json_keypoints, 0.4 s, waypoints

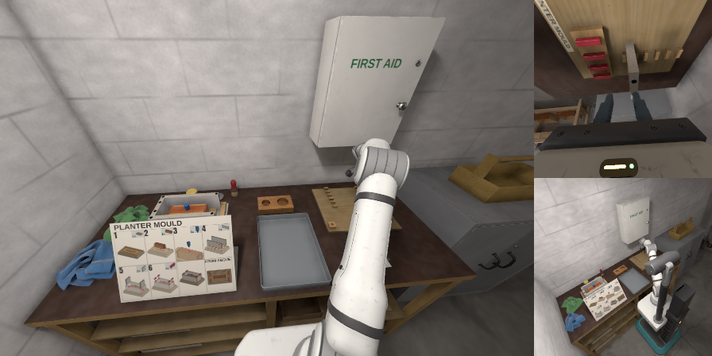R 645 -445 166, -1 -56 -83, 100 -2 0, 35. Base. Head -5 36. Camera 11 142 704, 81 -7 -59, -9 -100 0
{"arm": {"points": [646.0, -377.7, 265.4, 617.9, -444.5, 166.0, 672.4, -445.5, 166.2]}, "base": [0.0, 0.0, 0.000], "head": [-0.086, 0.627]}

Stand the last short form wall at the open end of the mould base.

{"arm": {"points": [665.1, -406.3, 254.2, 638.9, -473.8, 154.8, 693.5, -473.3, 155.0]}}
